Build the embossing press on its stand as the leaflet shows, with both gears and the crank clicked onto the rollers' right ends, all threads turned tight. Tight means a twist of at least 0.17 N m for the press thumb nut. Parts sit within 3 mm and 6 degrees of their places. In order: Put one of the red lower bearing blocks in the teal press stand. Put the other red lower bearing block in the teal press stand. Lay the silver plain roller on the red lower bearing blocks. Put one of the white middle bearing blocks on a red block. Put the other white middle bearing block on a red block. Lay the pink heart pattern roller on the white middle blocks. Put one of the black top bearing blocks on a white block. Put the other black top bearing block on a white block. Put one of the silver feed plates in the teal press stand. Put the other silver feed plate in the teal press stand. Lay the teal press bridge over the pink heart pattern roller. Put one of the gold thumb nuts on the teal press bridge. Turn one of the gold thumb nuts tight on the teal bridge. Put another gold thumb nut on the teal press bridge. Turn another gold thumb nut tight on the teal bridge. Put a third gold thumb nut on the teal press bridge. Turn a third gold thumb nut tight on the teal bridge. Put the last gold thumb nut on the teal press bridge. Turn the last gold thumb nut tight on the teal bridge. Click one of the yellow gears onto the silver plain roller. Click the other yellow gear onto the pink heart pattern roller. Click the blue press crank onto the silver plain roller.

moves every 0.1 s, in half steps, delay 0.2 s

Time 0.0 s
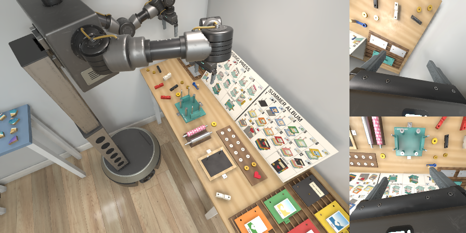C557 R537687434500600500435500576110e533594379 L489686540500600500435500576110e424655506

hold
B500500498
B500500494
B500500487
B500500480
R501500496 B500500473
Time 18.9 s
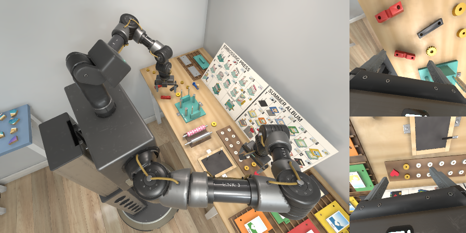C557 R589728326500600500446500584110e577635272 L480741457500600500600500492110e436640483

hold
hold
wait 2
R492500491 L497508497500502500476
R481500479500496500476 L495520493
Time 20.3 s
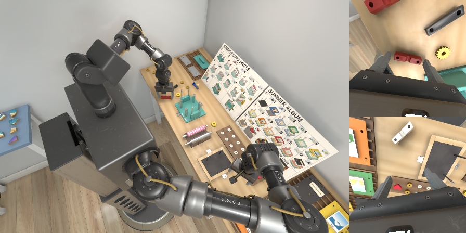C557 R568730304501600500418501557086e572636247 L478754453500600500600500491086e438649482

R445528442500466503500 L500500500500500500460
R459530456500478500500 L500500500500500500460
R477528475500488500500 L500500500500500500490
R489522488 L500500500500500500490
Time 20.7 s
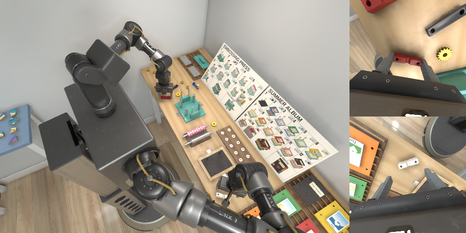C557 R555735290500600500405500532086e566641236 L478755453500600500600500491069e438649482

L500500500500500500490
hold
R500500500
hold
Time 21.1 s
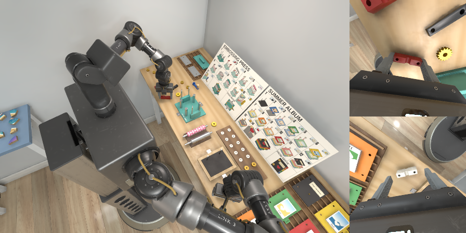C557 R553739287500600500404500528086e566643235 L478755453500600500600500491069e438649482

hold
L500486500
L500470500500502500500
L503442497500514500500
L505422494500530500500e500444503
L514410491500554500500e510432498
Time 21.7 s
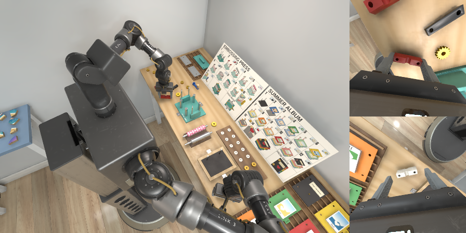C557 R553739287500600500404500528086e566643235 L478751453500600500599500490069e437645483

L519408484500574500500
L528412477500586500500
L532420472500586500500
L540426466502586501500
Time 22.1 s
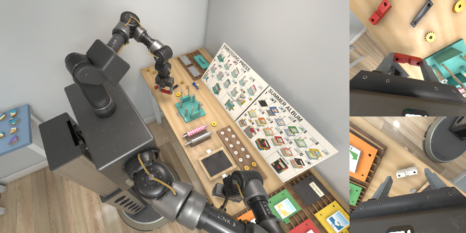C557 R553739287500600500404500528086e566643235 L481732451500600500587500450069e439632482

L546434463502586501500e552444474
L554440457500588500500e557446468
L558446452499588502500
L559454450499586502500
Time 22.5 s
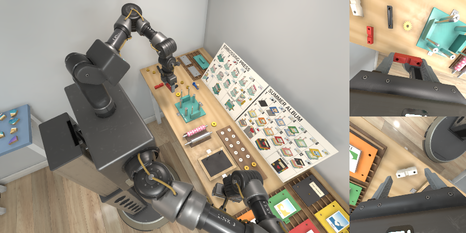C557 R552739288500600500404500528086e566643235 L490718444500600501541501409069e449621477

L563460449500586500500
L566468446498586499500
L568474443498588499500e567474447
L568482443498586499500e565476443
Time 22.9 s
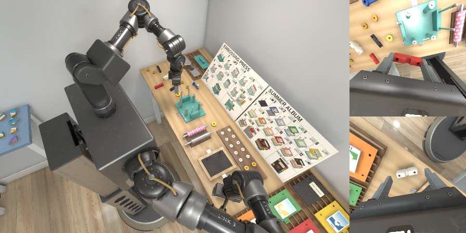C557 R552739287500600500404500528086e566643235 L504708432500600500473500404069e462614468

L570490441500586500500
L570500441500580500500
L567510444500570500500
L555526455498550499500
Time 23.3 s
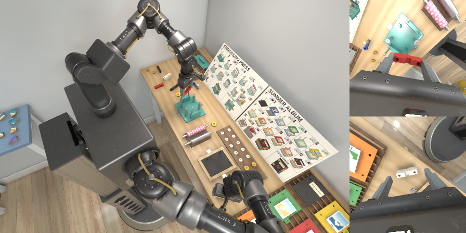C557 R553739287500600500404500528086e566643235 L517705422499600500428500430069e476611456

L539538467500528497500
L519534484
L505524497
L499512502
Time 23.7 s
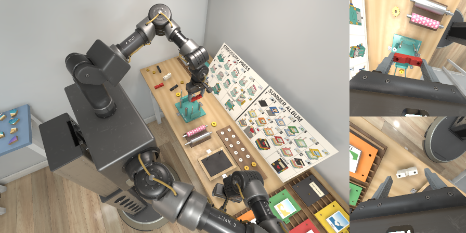C557 R553739287500600500404500528086e566643235 L527712413500600500410500456069e485615448

L498508499
L500504500
L500502500
hold
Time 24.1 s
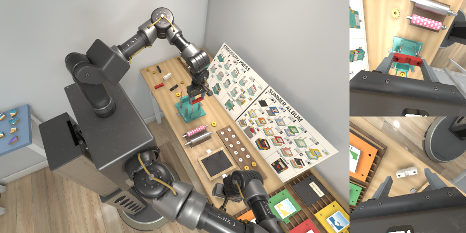C557 R552739287500600500404500528086e566643235 L527714413500600500410500456069e485617448

hold
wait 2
L498504499500502500500
L500512497
L500524497
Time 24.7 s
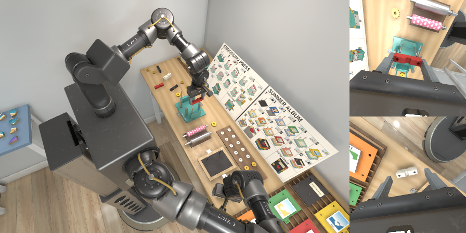C557 R553739287500600500404500528086e566643235 L527714413500600500410500455069e485617448

L500530497500502500500
L500532497
L498526499
L498518499
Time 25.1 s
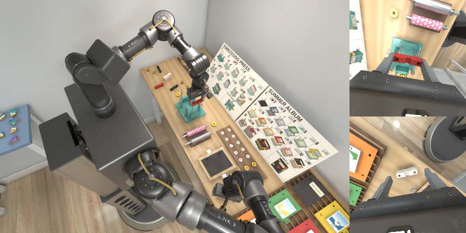C557 R553739287500600500404500528086e566643235 L527720412500600500410500457069e487621448

L500512500
hold
hold
hold
